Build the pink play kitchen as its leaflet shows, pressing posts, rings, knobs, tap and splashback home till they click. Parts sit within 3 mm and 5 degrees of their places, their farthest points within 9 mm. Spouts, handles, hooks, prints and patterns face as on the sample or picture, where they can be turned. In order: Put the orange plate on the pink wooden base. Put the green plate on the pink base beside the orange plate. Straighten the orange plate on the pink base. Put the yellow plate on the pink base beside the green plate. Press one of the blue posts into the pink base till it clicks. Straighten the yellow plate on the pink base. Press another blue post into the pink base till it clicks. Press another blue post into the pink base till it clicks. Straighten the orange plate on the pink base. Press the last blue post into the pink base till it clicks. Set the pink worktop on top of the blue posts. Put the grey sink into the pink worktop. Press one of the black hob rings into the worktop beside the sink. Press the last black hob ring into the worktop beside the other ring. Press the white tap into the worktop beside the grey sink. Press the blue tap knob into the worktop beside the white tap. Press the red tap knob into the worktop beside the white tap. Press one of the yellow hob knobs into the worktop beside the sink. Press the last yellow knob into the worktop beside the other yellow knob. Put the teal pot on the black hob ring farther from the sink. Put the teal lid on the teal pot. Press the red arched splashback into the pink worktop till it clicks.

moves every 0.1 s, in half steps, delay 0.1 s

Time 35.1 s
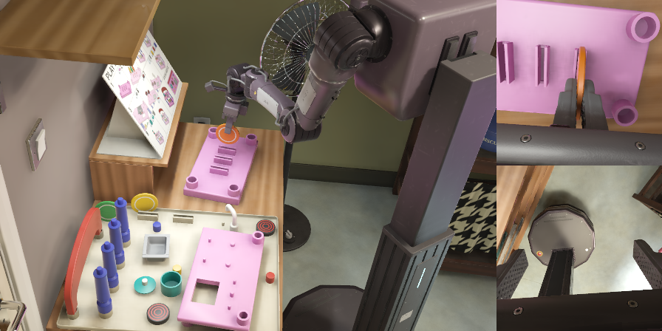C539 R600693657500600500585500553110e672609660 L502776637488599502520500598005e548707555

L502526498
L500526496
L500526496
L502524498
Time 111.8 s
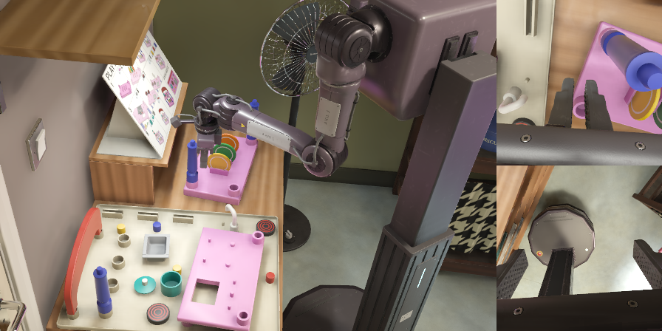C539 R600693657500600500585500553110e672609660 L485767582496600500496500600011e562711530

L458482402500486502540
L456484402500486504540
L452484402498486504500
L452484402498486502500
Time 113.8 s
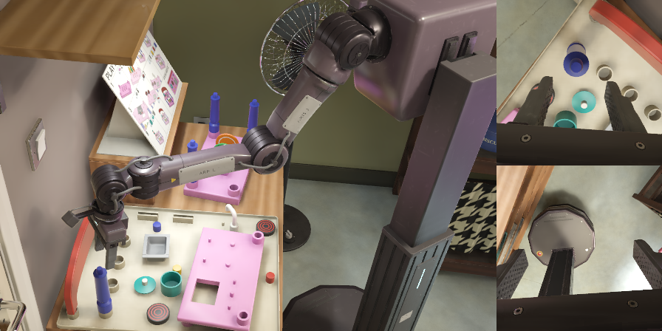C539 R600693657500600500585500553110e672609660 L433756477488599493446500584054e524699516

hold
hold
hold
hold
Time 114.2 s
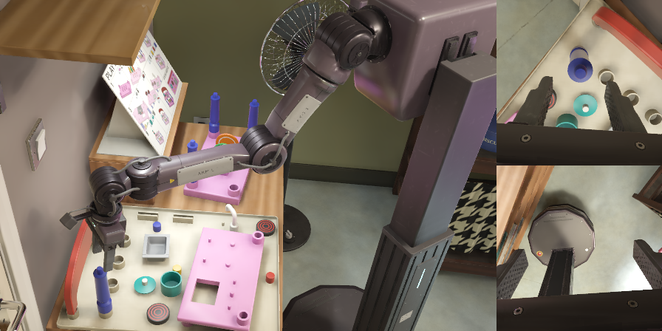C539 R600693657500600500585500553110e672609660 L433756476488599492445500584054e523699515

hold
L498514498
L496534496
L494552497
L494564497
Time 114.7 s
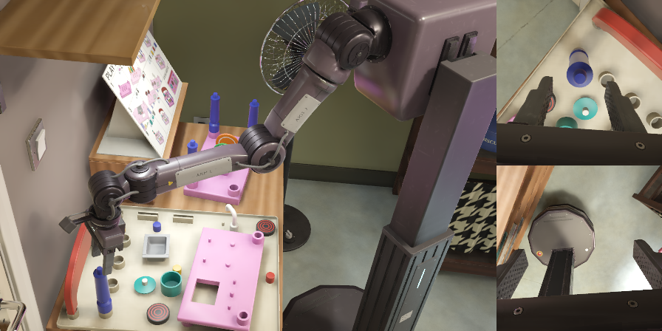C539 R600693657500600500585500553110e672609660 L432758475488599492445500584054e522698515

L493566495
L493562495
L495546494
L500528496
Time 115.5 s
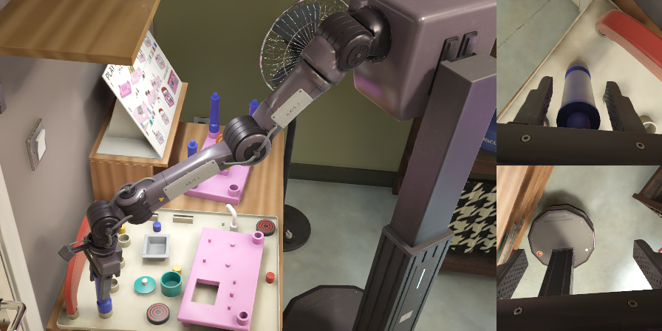C539 R600693657500600500585500553110e672609660 L429779474488599492445500584054e513690512

hold
hold
hold
hold
hold
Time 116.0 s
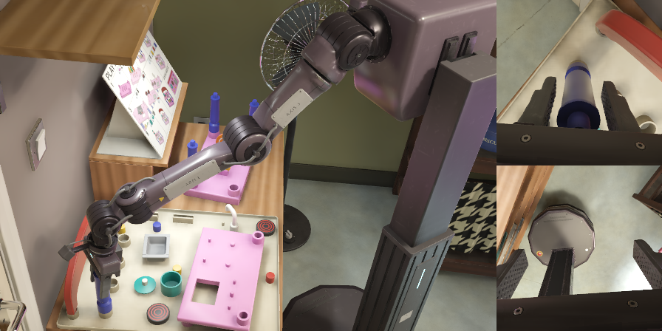C539 R600693657500600500585500553110e672609660 L429779474488599492445500584039e513690512

hold
hold
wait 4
L506496501
hold
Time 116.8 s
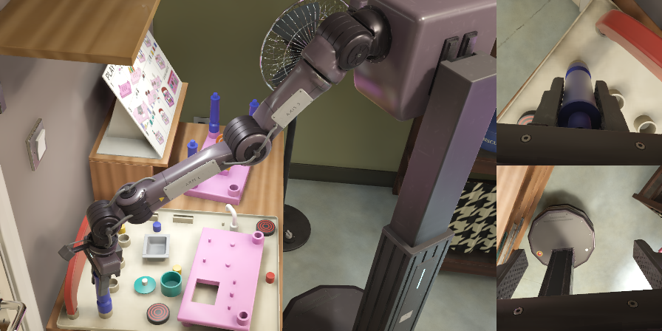C539 R600693657500600500585500553110e672609660 L429779474488599492445500584031e513690512

hold
hold
L504480500
L504466502
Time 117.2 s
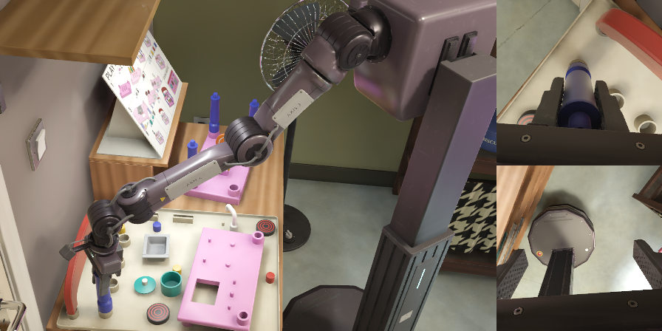C539 R600693657500600500585500553110e672609660 L429779474488599492445500584031e514691512

L509466507e522520502
L518472516500502500500e529524507
L534476535502504498500e542536522
L549476551502506496500
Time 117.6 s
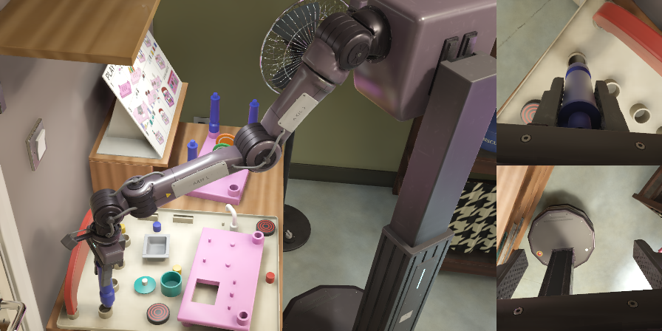C539 R600693657500600500585500553110e672609660 L432771477488599492446500584031e519696513

L563478566502508496500
L568476576502508496500
L570476577502506496500
L570476577502506496500
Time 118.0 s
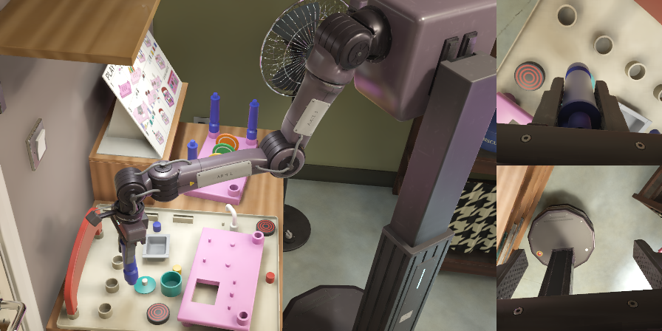C539 R600693657500600500585500553110e672609660 L445766492490599493451501587031e535706521

L570476577
L568476576502502498500
L568474576
L566472578
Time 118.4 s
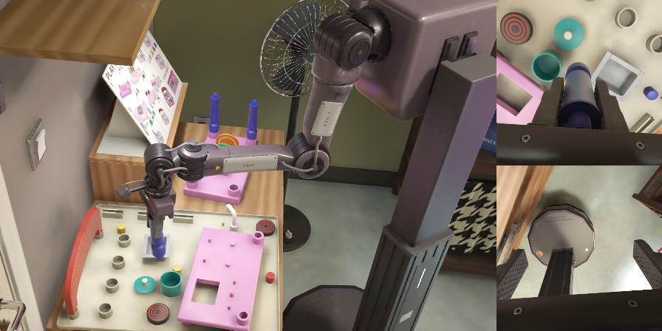C539 R600693657500600500585500553110e672609660 L458762507492599494453501588031e551711528

L566474578
L564476578498498500500
L562480580498496500500
L560482580
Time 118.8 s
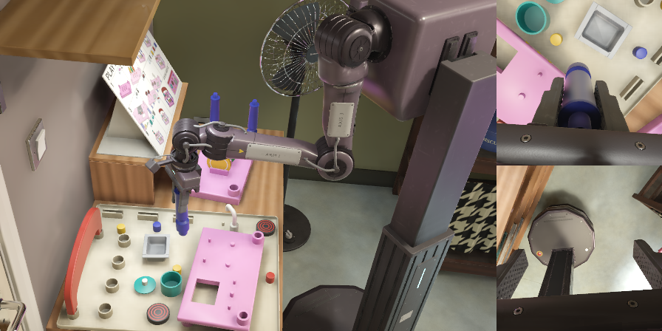C539 R600693657500600500585500553110e672609660 L474756527492599493452502588031e567711528

L559486585500498500500
L555492587498496500500
L553498587
L551502587500498500500
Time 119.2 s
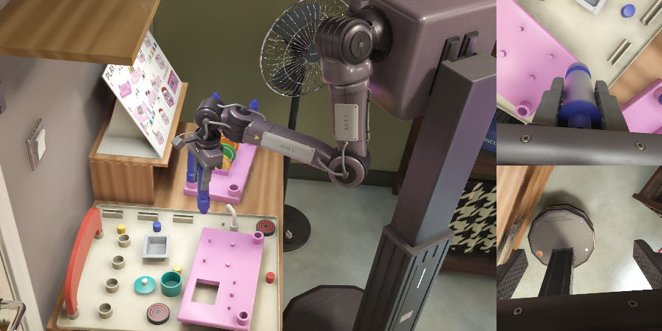C539 R600693657500600500585500553110e672609660 L487753546492599491450503586031e575709519

L551506587498498500500
L549512588498496500500
L547518588500496502500
L545522588502498504500
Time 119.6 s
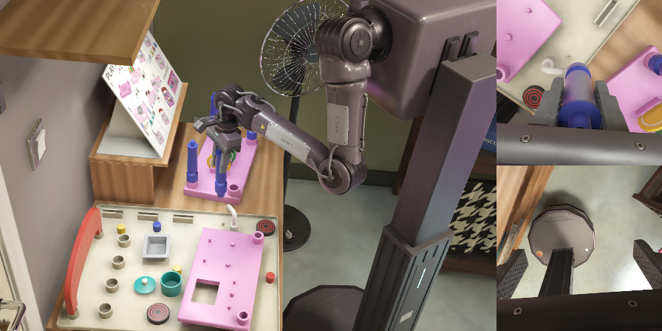C539 R600693657500600500585500553110e672609660 L497755563491599490448504585031e569708510

L540524582502498504500
L535524573502496504500
L525518552504498504500
L515512531
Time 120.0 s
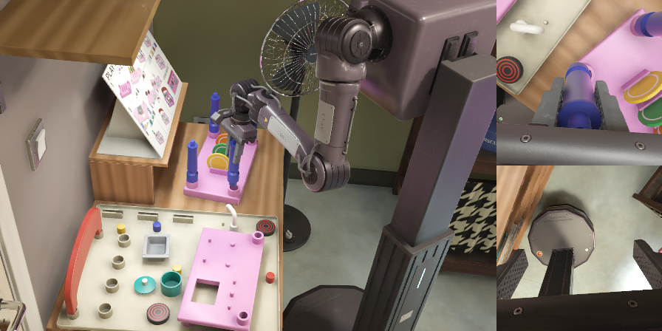C539 R600693657500600500585500553110e672609660 L507760583489599491446502584031e560708510

L507506513502500502500
hold
hold
hold
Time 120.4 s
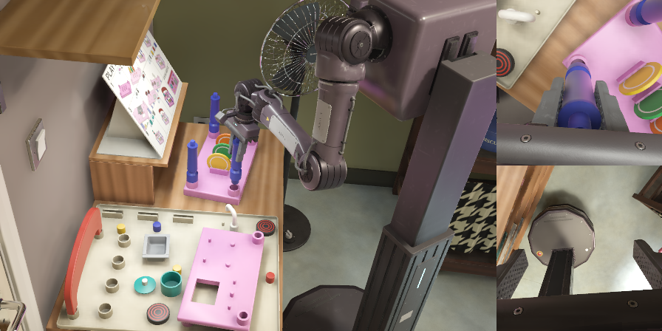C539 R600693657500600500585500553110e672609660 L508762586487599492446500584031e558708511

hold
L500500498
L498500498
hold
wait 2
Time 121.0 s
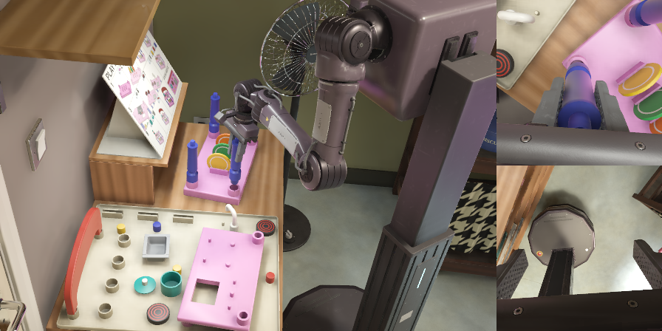C539 R600693657500600500585500553110e672609660 L507762586488599492446500584031e558708511

L502510496
L502520496
L502524498
L500526498
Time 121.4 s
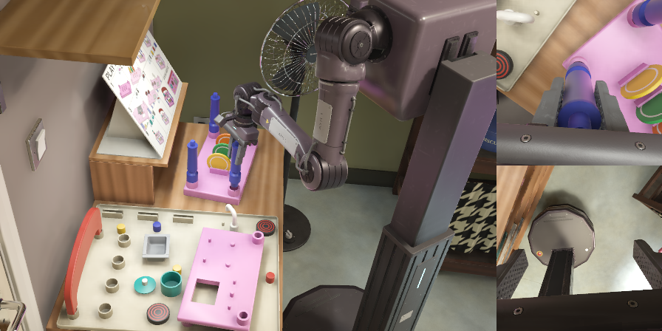C539 R600693657500600500585500553110e672609660 L508765586488599492446500584031e559708511

L500526498
L502522498
L502518498
L502512498
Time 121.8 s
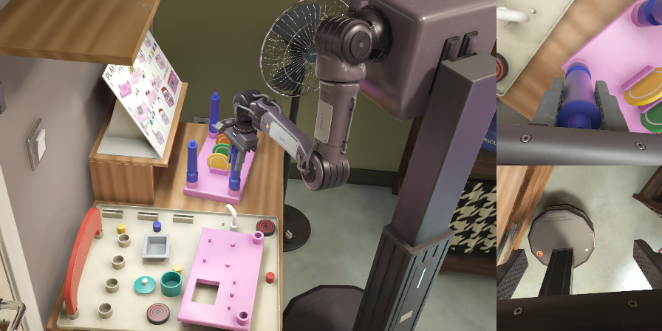C539 R600693657500600500585500553110e672609660 L508770586488599492446500584031e560709512

L502512498
L502514498
L502520498
L502524496
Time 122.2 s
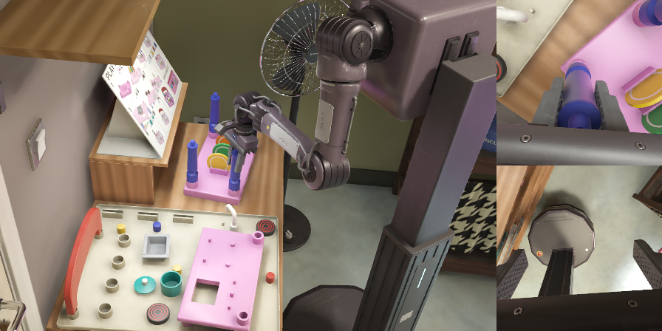C539 R601693657500600500585500553110e672609660 L508772586487599492446500584031e560709513

hold
hold
hold
hold
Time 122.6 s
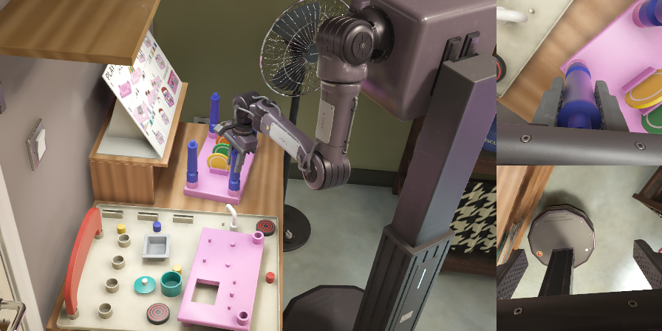C539 R601693657500600500585500553110e672609661 L507772586487599492446500584031e560709513

L502510498
L502500498500500500512
L502498498
hold
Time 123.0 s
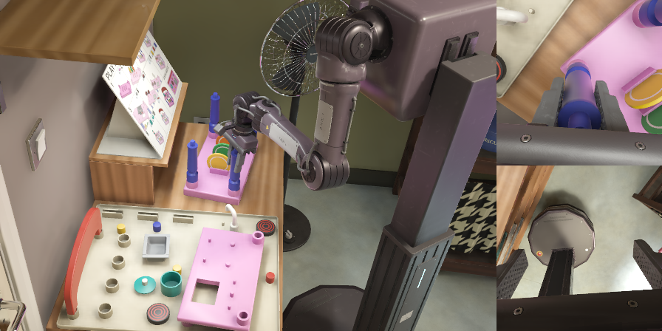C539 R600693658500600500585500553110e672609660 L507772586487599492446500584031e559709513

hold
hold
hold
L500496498
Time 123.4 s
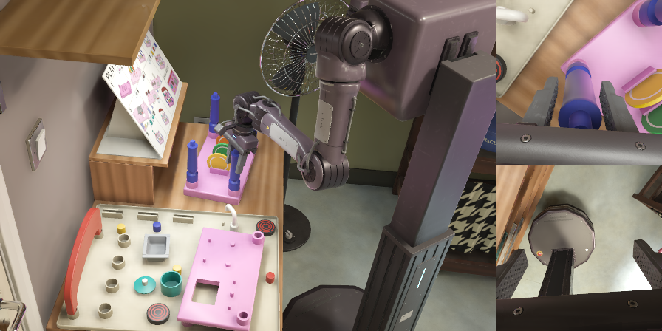C539 R600693657500600500585500553110e672609660 L508772586487599492446500584043e560709512

L500482498
L500462498
L500444498
L500436496
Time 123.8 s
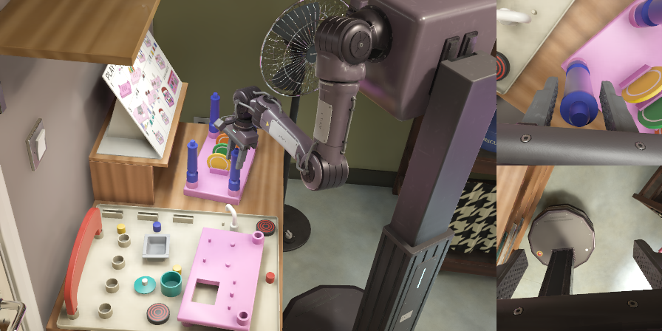C539 R600693657500600500585500553110e672609660 L507766586487599492446500584043e559709512

L500448496500502500500
L497468494502506502500
L491480489504514504500
L486488481507520507500
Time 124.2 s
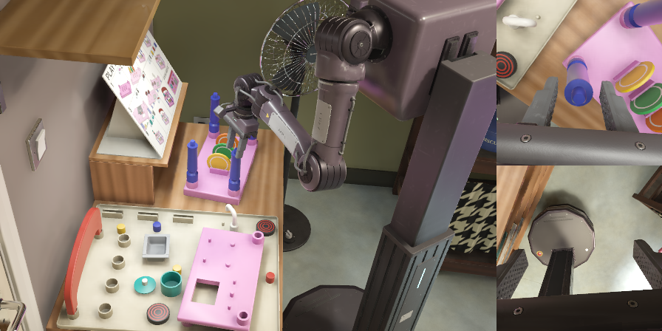C539 R600693657500600500585500553110e672609660 L506756585486599494449498586043e557708510

L483492476509526509500
L483496470507532511500
L483500468505534512500
L484504465503534512500
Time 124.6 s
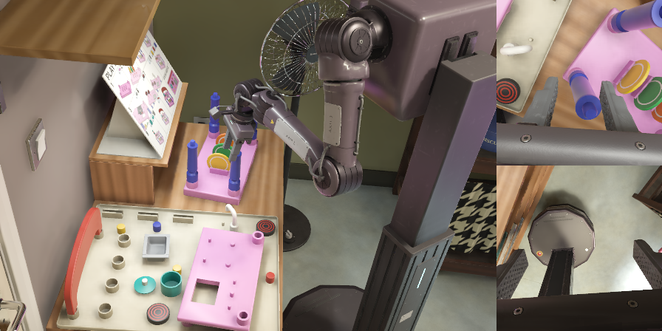C539 R600693657500600500585500553110e672609660 L503755580479598503469490595043e566706505

L488508463501534512500
L490512459499536510500
L494514456497536508500e546486495
L497518454493534509540e533484491
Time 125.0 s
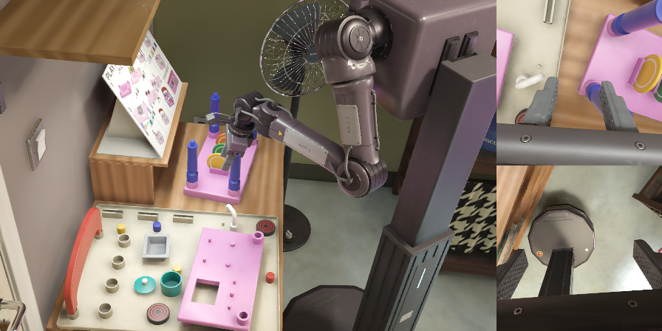C539 R600693657500600500585500553110e672609660 L500757571473596510496489599043e579703503

L499524450491534507540e529486493
L503526449490534503540e526488495
L505526447490534503540
L507528447490534501540
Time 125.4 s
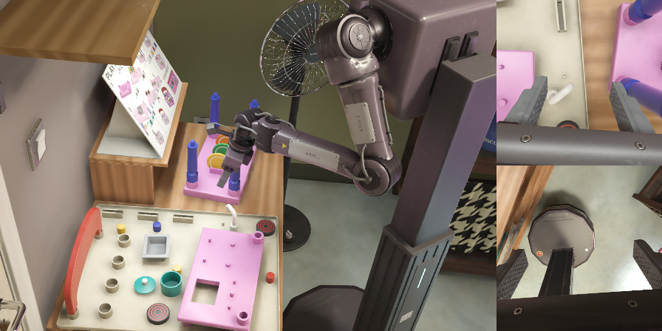C539 R600693657500600500585500553110e672609660 L500762561472595511523496597072e587700502

L507528447488534499531
L509528445488534497500
L511528445488532497500
L511528445487532495500
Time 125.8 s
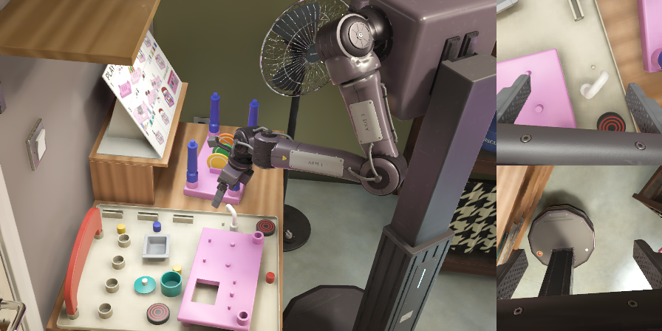C539 R600693657500600500585500553110e672609661 L501768551475596510545503589099e589697500

L509526445487534493500
L511526447489534493500
L511524449489532493500
L509522449491532491500
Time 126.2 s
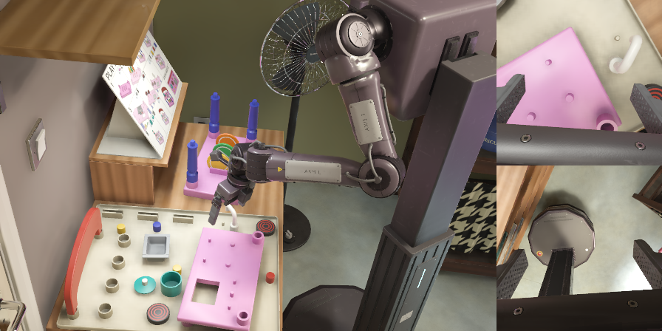C539 R600693657500600500585500553110e672609661 L504775538482598506569508572110e587696495

L509520449493534491500
L509518449493534491500
L509516449493534491500
L509514449495534490500
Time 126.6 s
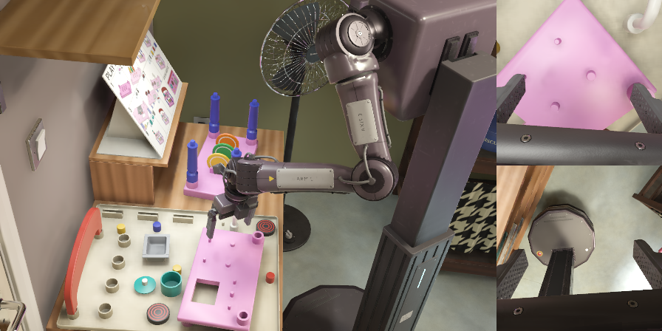C539 R600693657500600500585500553110e672609661 L506779526490599504585507552110e582694490

L509514447497534490500
L509512449499536492500
L511508447499536492500
L510506443499534494500
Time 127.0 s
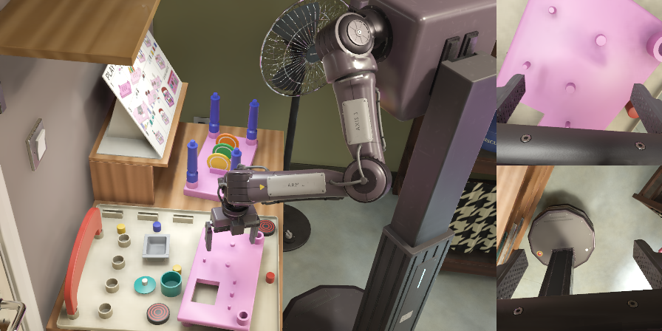C539 R600693657500600500585500553110e672609661 L507782515498600503597501526110e577691484

L512506437500534496500
L513504432500536496500
L517500428498534500500
L517498428496530502500e518470480
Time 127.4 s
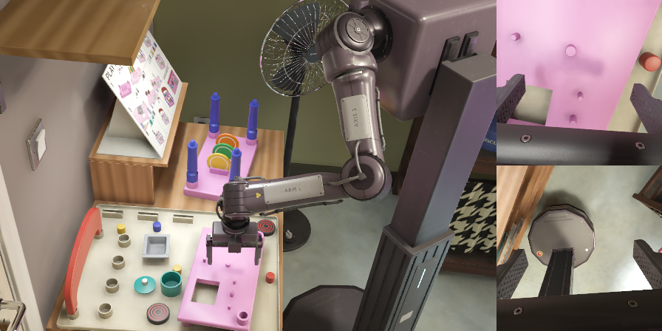C539 R600693657500600500585500553110e672609661 L510783501502600503600498499110e573684476

L516496442496520502500e530488497
L512496461496510504500e529502509
L508498481498504502500e519504508
hold
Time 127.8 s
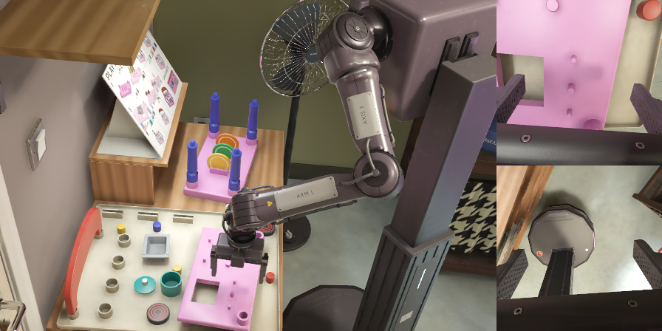C539 R600693657500600500585500553110e672609661 L513783490500600500599500486110e579680475

hold
hold
hold
L502498498
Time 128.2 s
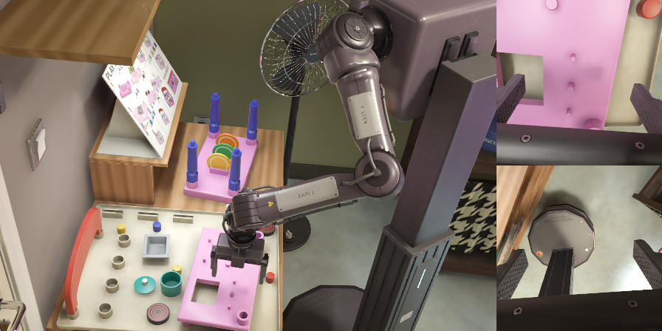C539 R600693657500600500585500553110e672609661 L513783490500600500599500486110e579681475

L504498498
hold
hold
hold
L502512500
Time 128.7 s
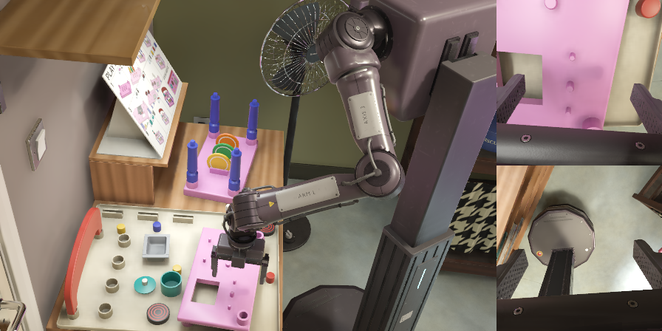C539 R600693657500600500585500553110e672609661 L513783490500600500599500486110e579681475

L502526502500502500500
L502540502
L500552500
L500554500
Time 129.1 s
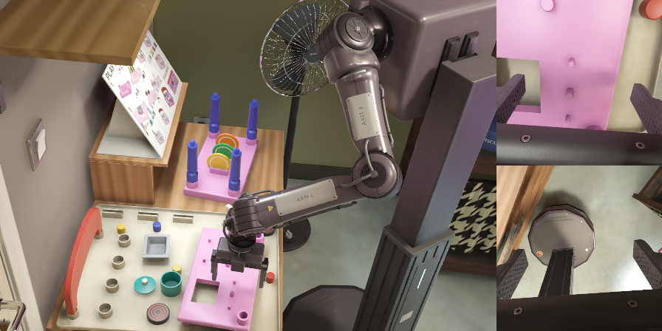C539 R600693657500600500585500553110e672609661 L513788490501600500599500485110e578682476

L502548498
L502534498
L502522500
L502510500
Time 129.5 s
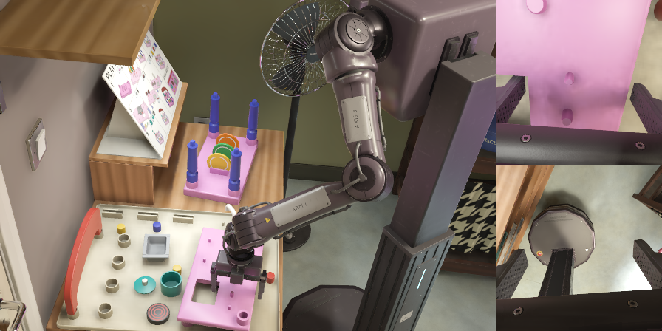C539 R600693657500600500585500553110e672609661 L513799490501600500599499485110e575686478

hold
hold
L502498500500500500472
hold
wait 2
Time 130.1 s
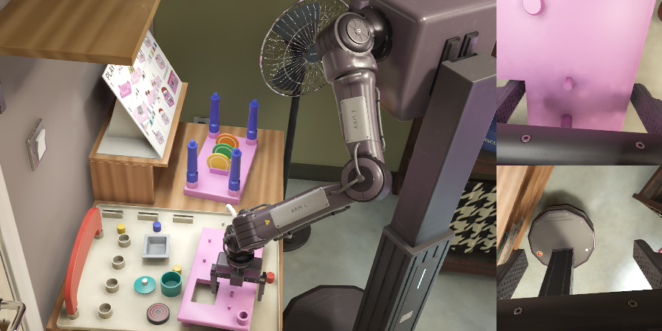C539 R600693657500600500585500553110e672609661 L513800490501600500599499485110e574687478

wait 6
L500500500
hold
hold
hold
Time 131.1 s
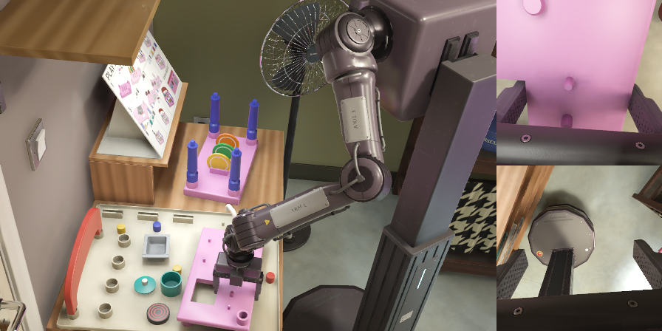C539 R600693657500600500585500553110e672609661 L513800490501600500599499485095e574687478

L502482500
L502458500
L505430510500494502500e531482493
L508412523500488502500e538484498
